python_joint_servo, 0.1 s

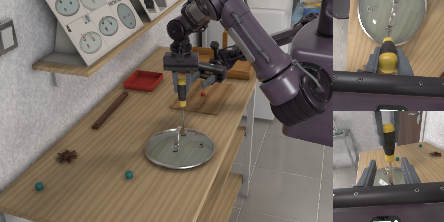R joints 59 70 -80 106 -7 48 63, 483 -101 193, 9 99 -6, 100 -9 0, 46. L joints 139 0 -133 91 -45 48 -68, 492 -4 215, 0 0 -100, 94 35 0, 28. Torso joints 673. Base. Camera -89 1085 830, 44 -75 -49, -87 -49 -4
right.servo_j([1.038, 1.218, -1.395, 1.844, -0.124, 0.845, 1.101])
right.gripper.move(0.046)
left.servo_j([2.431, -0.005, -2.323, 1.591, -0.791, 0.845, -1.179])
left.gripper.move(0.028)
torso.move(0.673)
base.move(0.000, 0.000, 0.000)

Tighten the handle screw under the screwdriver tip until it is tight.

left.servo_j([2.432, -0.013, -2.333, 1.590, -0.777, 0.848, -1.650])
left.gripper.move(0.000)
